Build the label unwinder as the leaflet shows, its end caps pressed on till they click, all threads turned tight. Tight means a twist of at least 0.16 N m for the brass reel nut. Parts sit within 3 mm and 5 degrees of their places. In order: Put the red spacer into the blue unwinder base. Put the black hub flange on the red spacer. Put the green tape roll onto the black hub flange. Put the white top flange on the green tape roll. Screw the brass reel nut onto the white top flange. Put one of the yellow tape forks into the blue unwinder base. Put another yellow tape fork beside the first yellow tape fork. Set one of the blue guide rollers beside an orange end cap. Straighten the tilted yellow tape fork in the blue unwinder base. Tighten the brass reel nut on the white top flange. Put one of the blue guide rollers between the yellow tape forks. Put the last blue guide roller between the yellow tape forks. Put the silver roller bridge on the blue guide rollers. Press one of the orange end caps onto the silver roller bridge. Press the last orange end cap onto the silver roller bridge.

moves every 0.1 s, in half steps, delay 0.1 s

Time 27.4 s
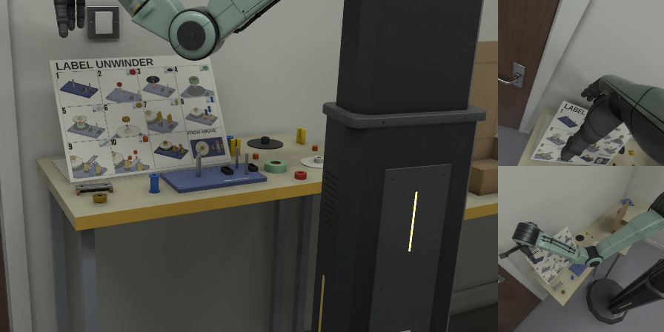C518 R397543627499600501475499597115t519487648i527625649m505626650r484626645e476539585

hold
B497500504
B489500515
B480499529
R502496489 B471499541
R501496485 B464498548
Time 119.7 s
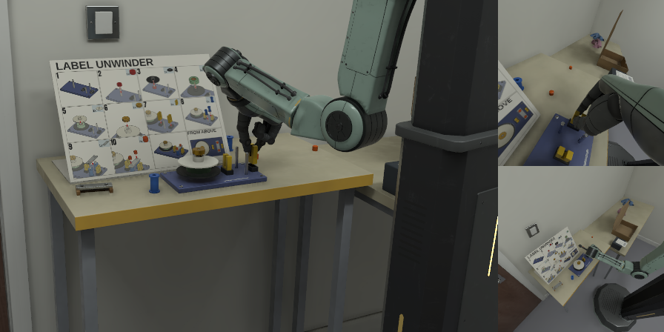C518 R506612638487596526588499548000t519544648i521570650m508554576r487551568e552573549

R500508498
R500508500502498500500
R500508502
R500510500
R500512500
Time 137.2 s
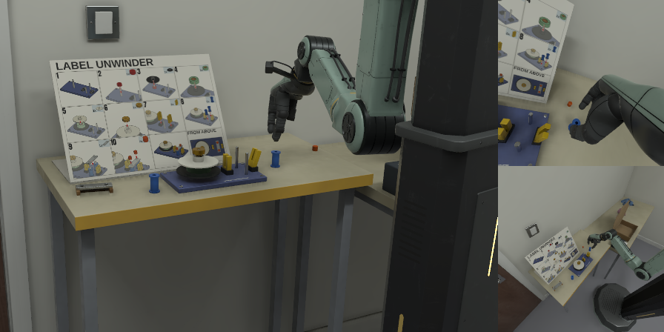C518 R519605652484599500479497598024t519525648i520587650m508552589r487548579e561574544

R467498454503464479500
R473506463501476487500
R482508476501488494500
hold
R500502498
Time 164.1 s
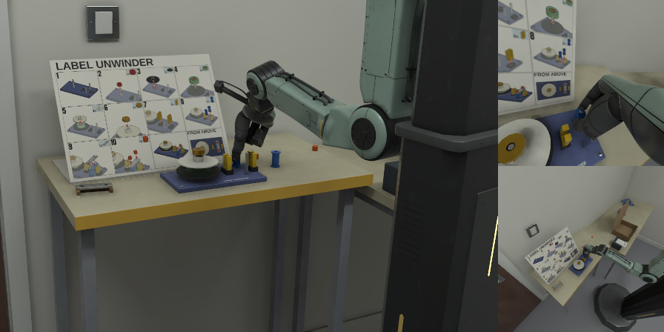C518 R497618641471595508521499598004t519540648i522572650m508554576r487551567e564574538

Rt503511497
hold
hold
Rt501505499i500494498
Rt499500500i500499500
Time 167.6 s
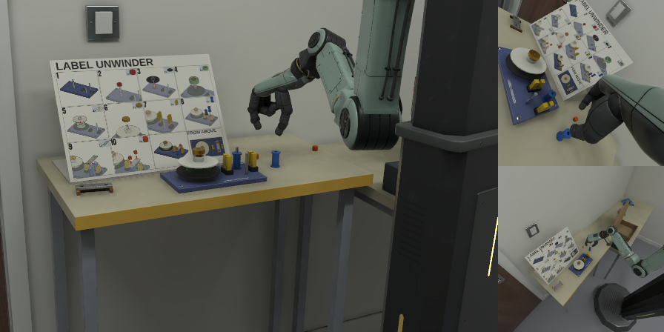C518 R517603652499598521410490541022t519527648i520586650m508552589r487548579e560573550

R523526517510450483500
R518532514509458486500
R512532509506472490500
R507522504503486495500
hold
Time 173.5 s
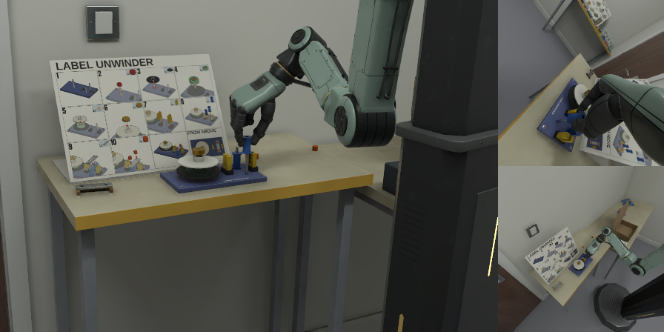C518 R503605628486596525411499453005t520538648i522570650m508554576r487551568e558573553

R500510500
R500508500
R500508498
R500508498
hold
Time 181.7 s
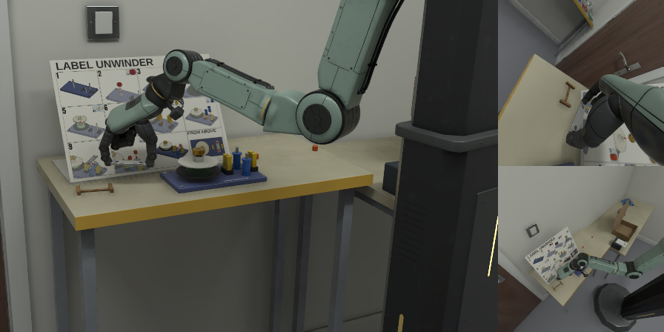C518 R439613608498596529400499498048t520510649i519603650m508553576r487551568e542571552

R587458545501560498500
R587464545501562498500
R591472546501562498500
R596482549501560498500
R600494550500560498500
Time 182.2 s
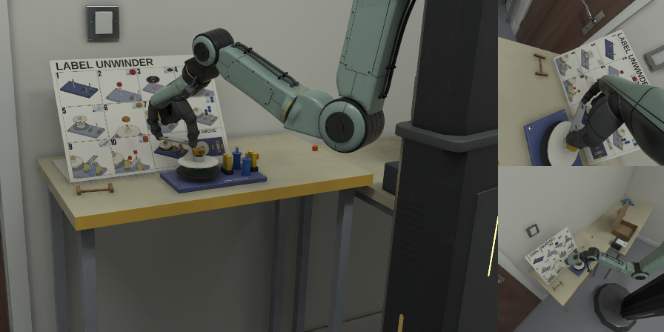C518 R464602620513596525414499551048t520511649i520603650m508554576r487552567e552573547

R602508550500556498500
R600522548501548498500
R588528543501536498500
R574530534501526498500
R553526524501516498500
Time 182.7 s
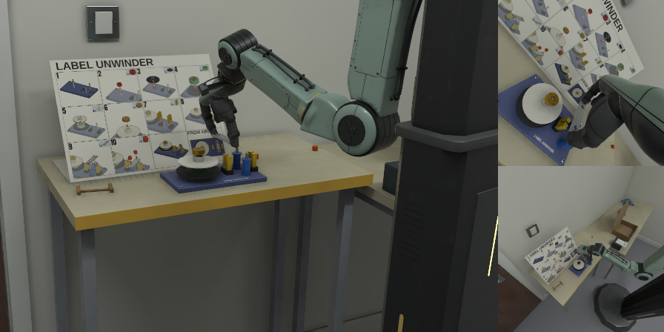C518 R491605632523596516447499585048t520511649i520603650m508554576r487552567e558574544

R534518515
R516510507501502498500
R505504503
hold
hold
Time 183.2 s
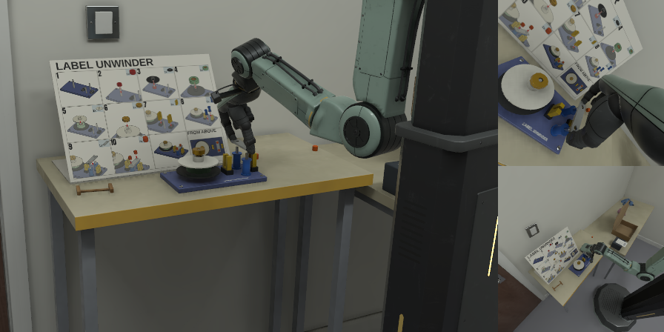C518 R499609636525596514453499588048t520511649i520603650m508554576r487552567e560574542

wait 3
R500502498
R499504496
R501504496498502499500
R501504496
R499504496500502500500
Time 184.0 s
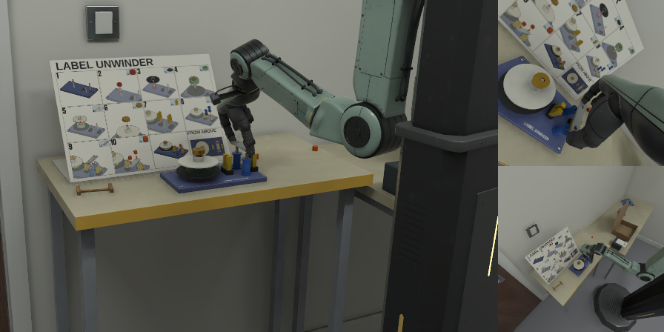C518 R499610635526596514454500589048t520511649i520603650m508554576r487552567e560574542

R500506498500502500500
R500506500
R500504500
R500504500
R500506500t503534495
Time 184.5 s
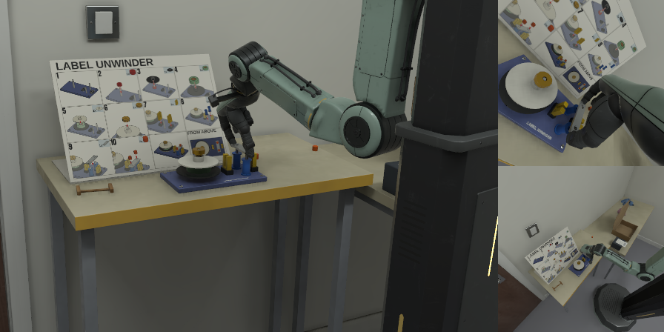C518 R499611635526596513455500589048t520511649i520603650m508554576r487552567e560574542

R500508500
R500508500
R500508500
R500510500
R500510500
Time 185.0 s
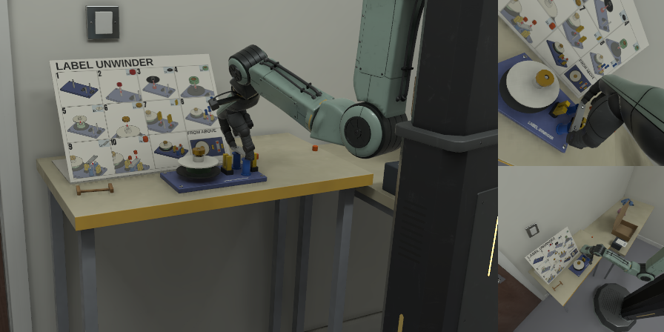C518 R499613635526596513455500589048t520511649i520603650m508554576r487552567e561574542

R500508500
R500506500
hold
hold
Rt503526497i501475498
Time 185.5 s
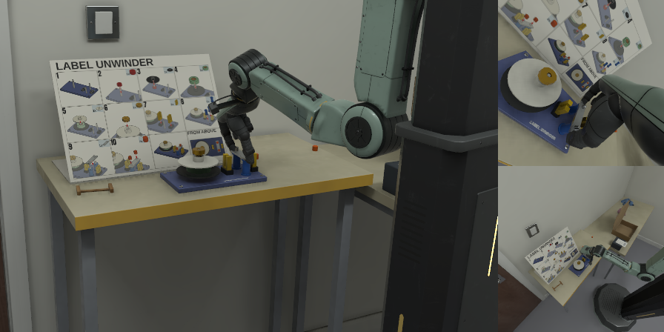C518 R499615635526596513455500589048t520511649i520603650m508554576r487552567e561574541

R500502500t501509500i500491500
Rt500499500i501500500
Ri501500500
Ri501500500
Rt500499500i500501500
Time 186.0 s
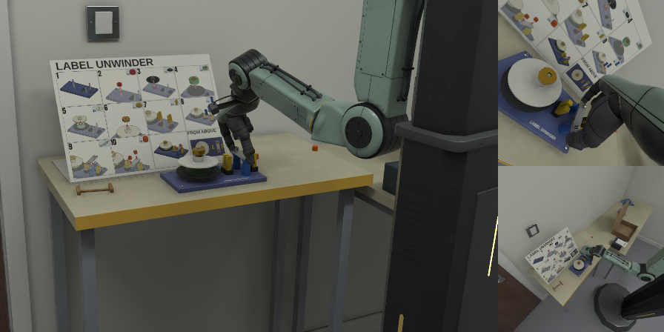C518 R499615635526596513455500589052t520508649i520605650m508554576r487552567e561574541

Rt500498500i500502500
Rt500492500i500506500m500499504r500499503
Rt500493500i500506500m500498508r500499506
Rt500496500i499503500m500498509r500499506
R500498500m500500507r500499507
R500488500m500500505r500499506
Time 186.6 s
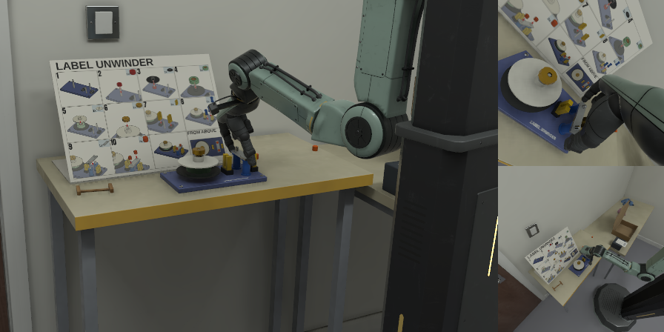C518 R499615635526596513455500589061t519501649i520611650m508552584r487550574e561574541

R500474500i500499500m500500504r500499504
R500466500r500499502
R500466500r500499501
R500478500
R500492500
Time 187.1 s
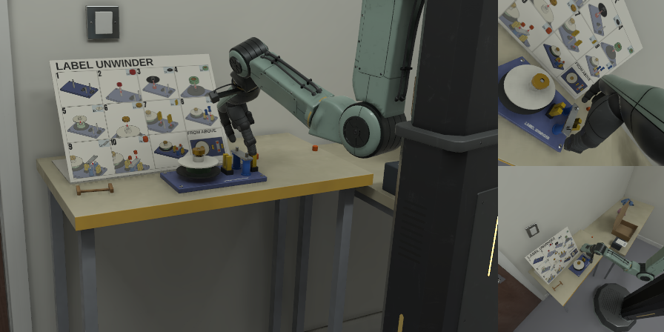C518 R499608635526596513455500589061t519501649i519610650m508552589r487548579e560574542

hold
hold
R511498512500498500500t500502500i500496500
R522498526500494500500t500506500i500493500
R538498540500488500500t500509500i500491500
R552500554500482500500t500510500i500490500
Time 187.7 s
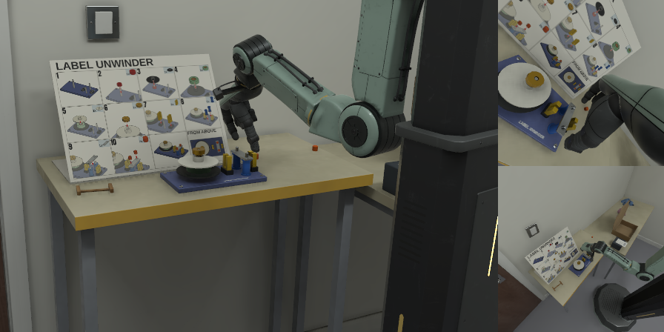C518 R502608637526596513453500588056t520503649i519606650m508552589r487548579e560574543

R560502562500476500500t500510500i500490500
R565502567500470500500t500510500i500489500
R564504569502466500500t500509500i500489500
R560508572502464500500t500509500i501489500
R561512574502462500500t500510500i500495500
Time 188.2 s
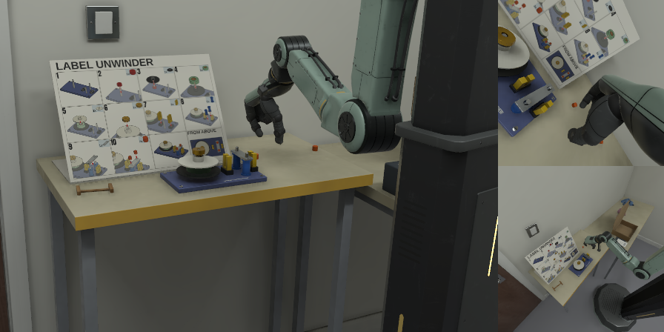C518 R517608655522596519432501574032t520519649i519589650m508552589r487548579e559573547

R564512579502460500500t500510500i500495500
R564512581500458500500t501505499i501492499m500500499r500500499
R567512583500458500500t500500499i500498500m499501500r500500501
R569512584500460498500t500501500i500500501r500500501
R566510581500466498500t500508499i501493499m500500499r500500499
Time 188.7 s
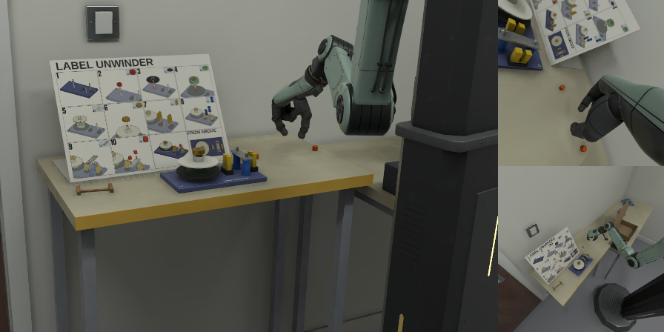C518 R534612677512596526409500542016t520530648i521579650m508552589r487548579e561570568

R561508576500474500500t500500501i500500499m500500501r500500499
R552508562502482500500t499500500i500500499m500500501
R539506544502490500500i499505501r500500501
R523504527
R509500512t500499500
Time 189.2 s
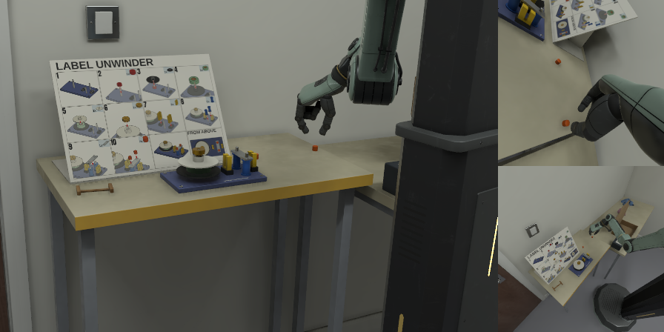C518 R550615695506596528402500521014t519532648i521579650m508553590r487548579e568560592

hold
hold
hold
hold
R500514498
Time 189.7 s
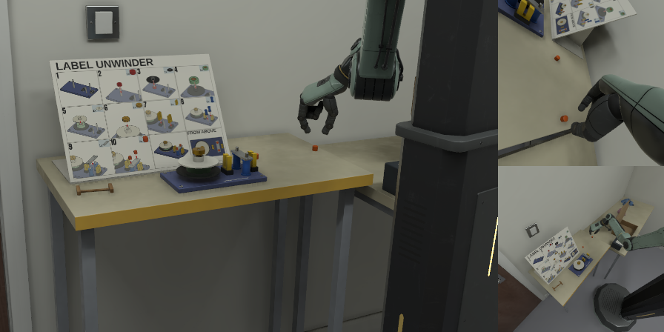C518 R551615697506596529402500521016t519531648i520581650m508553590r487548580e568559594

R500530498
R501540498
R501540498
R501534496
R500526498500500500500
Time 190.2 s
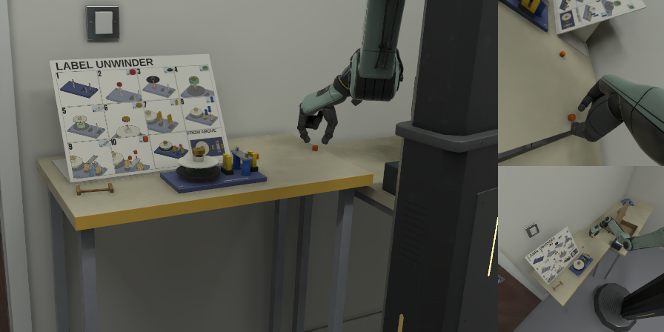C518 R551622696506596529402500521016t519531648i520581650m508553590r487548580e568559593

R500514498
hold
hold
hold
Rt500503500i500496500
Rt501505500i501494500
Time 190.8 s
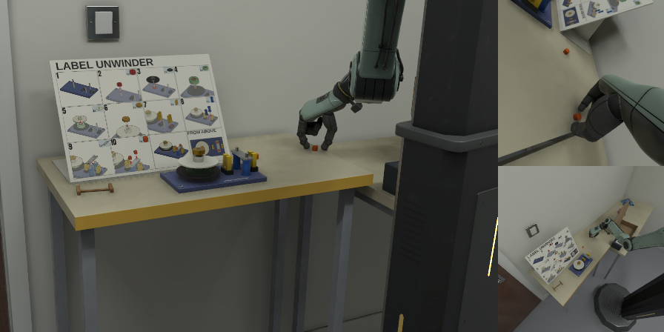C518 R551626696506596529402500521016t519531648i520581650m508553590r487548580e568559593

Ri501494500
Rt500504500i501494500
Rt500503500i501494500
Rt500503500i501493499
Rt500504500i501493499
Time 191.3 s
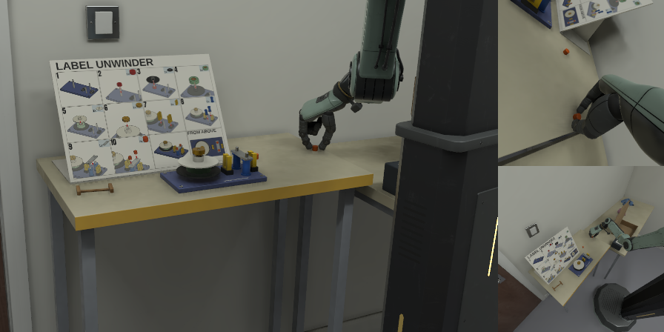C518 R551626696506596529402500521005t520538648i521573651m508553590r487548580e568559593

Ri501494500
Rt500503499i500496499m500500499r500500499
Rt501508497i501491496m500500496r500500497
Rt501512496i502488495r500500496
Rt501508498i501492498m500500496r500500496
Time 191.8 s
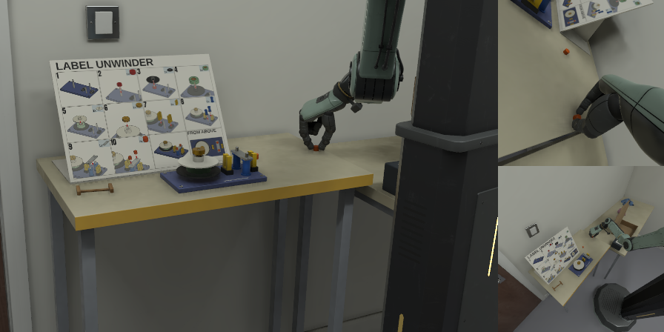C518 R551626696506596529402500521002t520539648i522569650m508553587r487548578e568559593

R500494500t501504499i501496499m500500496r500500497
R498484499t501505499i501495499m500500496r500500497
R488480491500498500500t501504499i501496498m500500496r500500497
R473482473500496500500m500500496r500501497
R456482455500492500500
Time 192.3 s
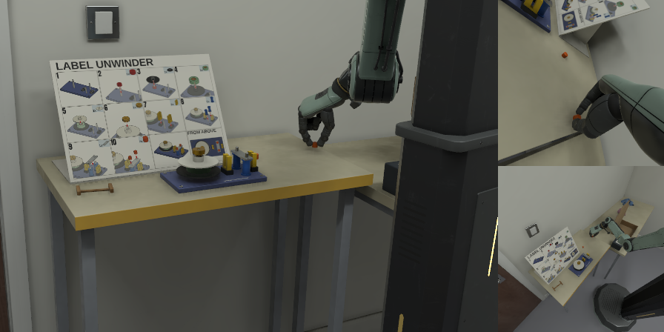C518 R549623694506596529402500520002t520539648i522569650m508553581r487548572e568560592

R443476440500488500500t500505499i500495499r500501498
R433472432498482500500t501507498i501494498m500501499r500501498
R427468427498476500500t501508498i501493498m500501498
R424464423498474500500t501509497i501492497m500501498r500501498
R422462424498472500500t501510497i501491497r500501498
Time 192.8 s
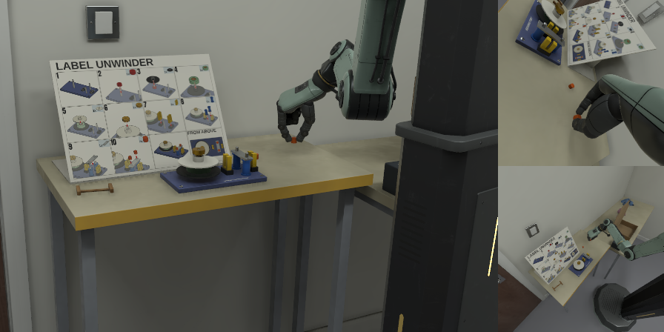C518 R532615677502596529400501504002t520540648i522569650m508554577r487550569e562566579

R422462424499472502500t502511497i502489497m500500499
R422468422499472502500
R422478420498472500500i502489496m500500499
R423488419498476500500i501488496
R429496424498480500500
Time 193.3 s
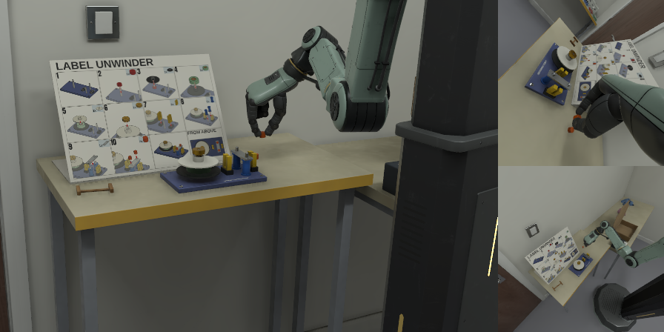C518 R510606655494596529402501479001t520541648i522568650m508554576r487551567e557570569

R437500435499486502500
R454504451499490502500
R467504467
R481504480t501509498i502491497r499501500
R492502492t501505499i501495498
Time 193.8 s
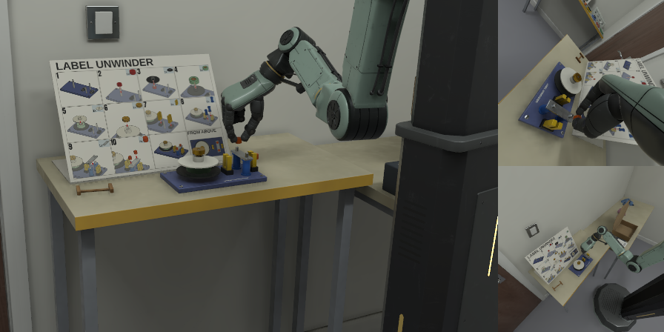C518 R497607641492596528405501470001t520541648i522568650m508554576r487551567e555572560

R498500499t501504499i501496499m500500501r500500501
Rm500499502
Rr500499502
Rt500505499i500494498m500500502
hold
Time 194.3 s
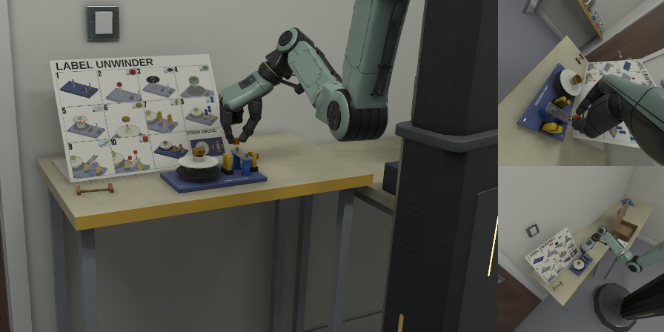C518 R496607640491596528405500469001t520540648i522569650m508553578r486551569e555572559

hold
R500502500
R500506498
R500508498498500499500
R500508500
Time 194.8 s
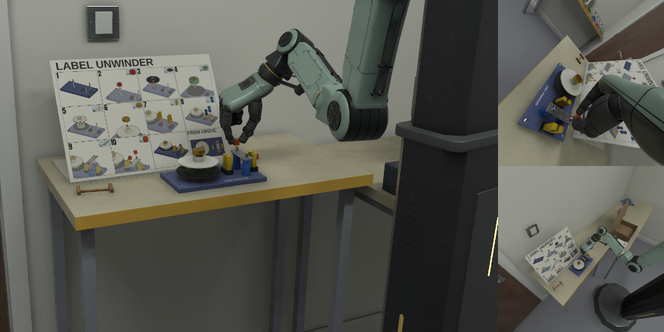C518 R496608640491596527405500469002t520540648i522569650m508554579r486551569e556572559

R500506500500500500500
R500508500
R500508500
R500510498t502506499
R500508500t501506498i501493498m500500499
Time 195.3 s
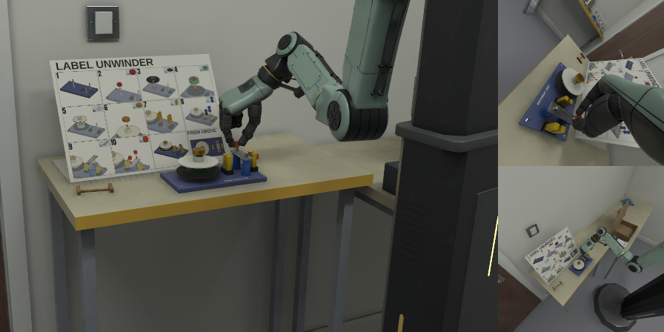C518 R496610640491596527405500469000t520543648i522565649m508554579r486551569e555572559

Rt500502500i500498500
hold
Ri500498500m500500501
Rt499498501i499503501m500499512r501498510
Rt499501501i500500501
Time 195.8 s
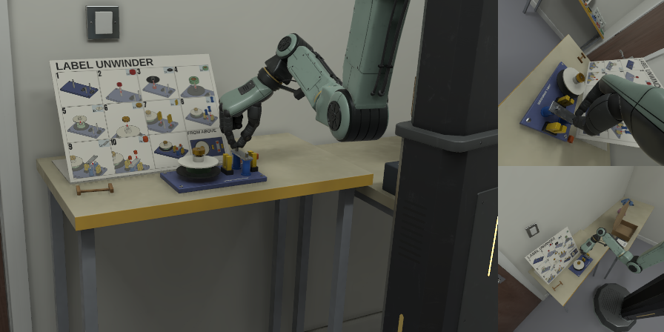C518 R496610640491596527405500469000t520545648i522563649m508553579r486551570e556572559

Rt499503501i500499501
Rt500504500
Rt500503499i500498499
Rt501505498i501495498m500500497r500500498
R500494500t500503498i500498498m500500498
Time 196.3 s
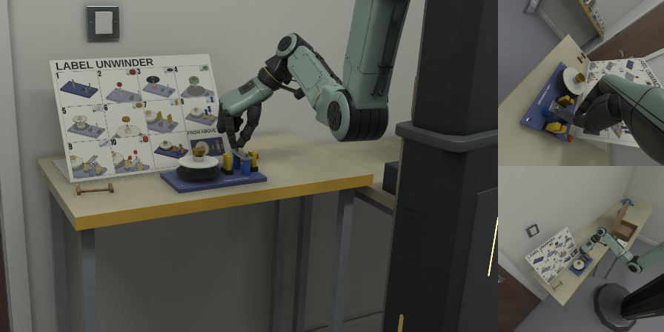C518 R496610640491596527405500469000t519546649i522562650m508553589r487549579e556572559

R500484500t500495499i499508500r500500499
R500480508t500486501i498517501m500500502r500500502
R500482518498500500500t500485501i498517501
R500490537496498499500
R502498553493496497500t500496500
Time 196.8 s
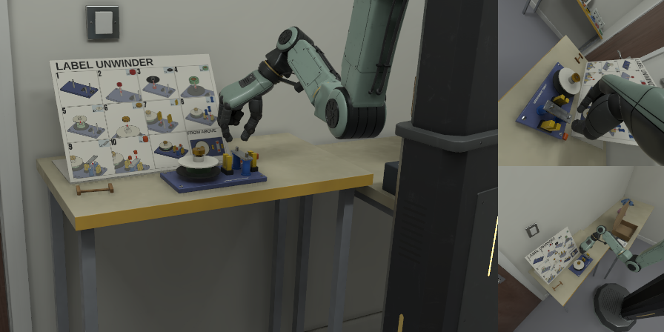C518 R496606643491596526405500469012t519534649i521578650m508553589r487549580e555571562

R502512559491496496500
R505530556489494496500
R505536540491496498500
R502534518496498499500
R501524504
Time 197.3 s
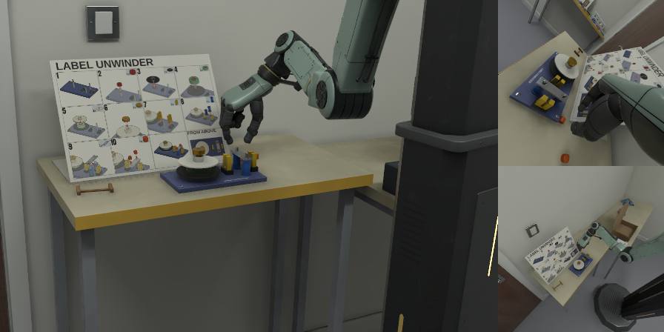C518 R497613656493598517406499465015t519532649i521580650m508553589r487549580e551566578

hold
hold
R500500500
hold
hold
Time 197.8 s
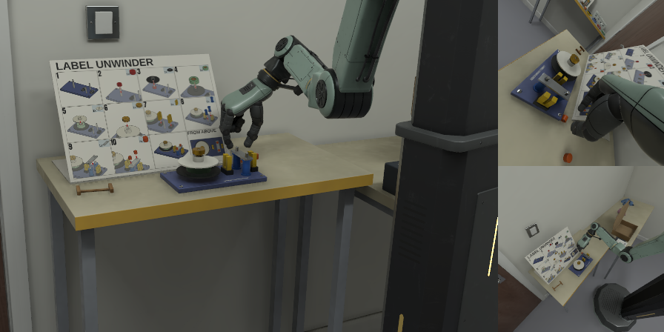C518 R497615656493598517406499465015t519532649i521580650m508553589r487549580e551566579

R500502500
R501514498
R503528495500502498500
R503536495500504498500
R501538496502504500500
R503534495
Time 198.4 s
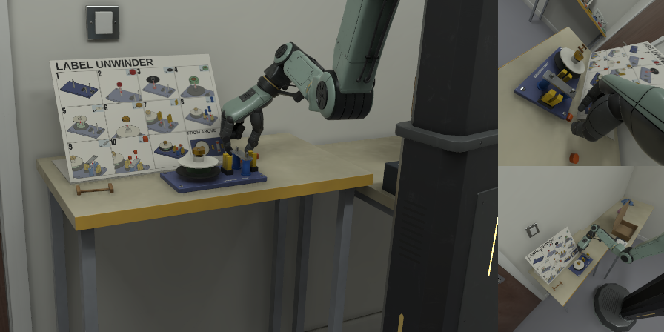C518 R498620655494598517406500466015t519532649i521580650m508553589r487549580e551566578

R501526496
R501514498
hold
hold
hold
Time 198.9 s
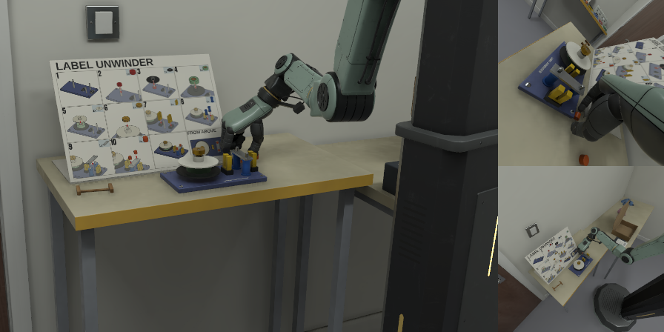C518 R498626655494598518406500467015t519532649i520580650m508553589r487549580e552567576

Rt500503500i500497500
Rt500505500i500496500
Rt500505500i501495500
R500502500t500504500i501495500
Rt500504500i501495500
Rt500504500i501494500
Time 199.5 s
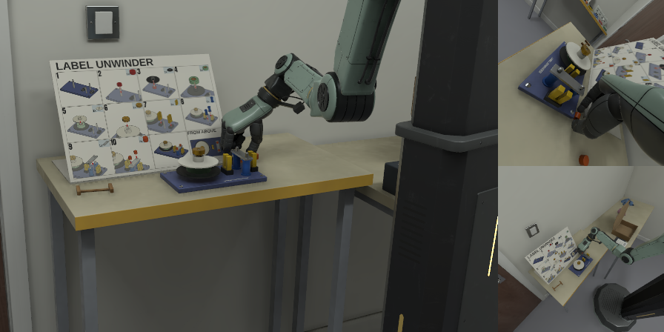C518 R498626655494598518406500467007t520538649i521576651m508553589r487549580e552567576

Rt500504500i501493500
Rt500504500i501493499
Rt500501500
Rt500504499i501493498m500500499r500500499
Rt501509497i502489497m500500496r500500496
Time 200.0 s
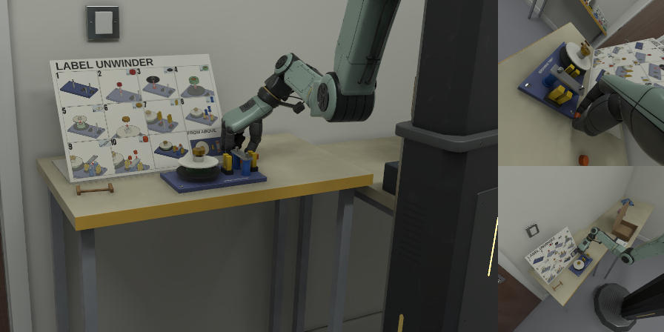C518 R498626655494598518406500467002t520540649i521572651m508553589r487549580e552567576

Rt501513495i502486495
R500496500t501512496m500500496r500500496
R500482500t501512496i502486495m500500496r500500497
R502470501t502511497i502489497m500500496r500500497
R507470503t502507498i501494498m500500496r500500497
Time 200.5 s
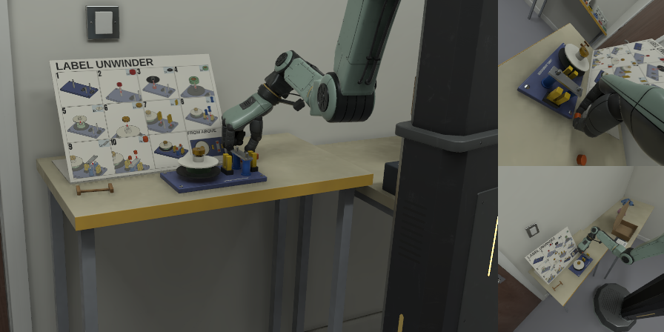C518 R498623655494598518406500467001t519542648i522569650m508553583r487549574e552567576

R521476509t502506499i501495499m500500496r500501497
R541486517
R558492521498496500500r499501498
R570496525500494500500i501493498
R574500526500492500500i501492498
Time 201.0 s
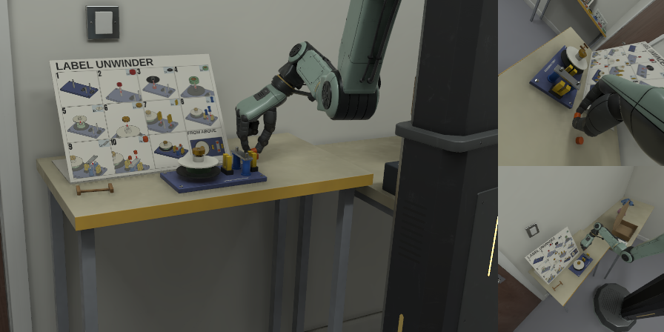C518 R509618658493598518406500465001t520542649i522571651m508553579r486550570e554566578

R574512519500492498500t501508498i501491498m500500499r500501499
R572518516500492498500t501509497i501490497m500501498
R570520516500492498500t501511497i501489496r500501499
R561516516500494498500t502512497i502488496
R546514514t502511497i502490497m500500499r500500499
